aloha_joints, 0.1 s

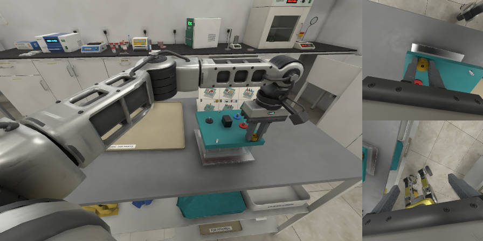R joints 140 57 -100 108 -53 111 -107, 330 -250 360, 0 0 -100, -29 -96 0, 110. L joints 93 7 -90 66 -87 91 -85, 510 -2 135, 0 -1 -100, -58 82 0, 24. Torso joints 416. Base. Camera 114 43 451, 68 39 -62, 50 -86 0
[1.625, 0.121, -1.573, 1.158, -1.514, 1.591, -1.488, 0.22, 2.441, 0.989, -1.750, 1.889, -0.930, 1.934, -1.867, 1.00, 0.416, 0.000, 0.000, 0.000]

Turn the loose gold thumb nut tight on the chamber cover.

[1.621, 0.123, -1.569, 1.160, -1.527, 1.594, -1.971, 0.19, 2.441, 0.987, -1.750, 1.888, -0.930, 1.934, -1.867, 1.00, 0.416, 0.000, 0.000, 0.000]
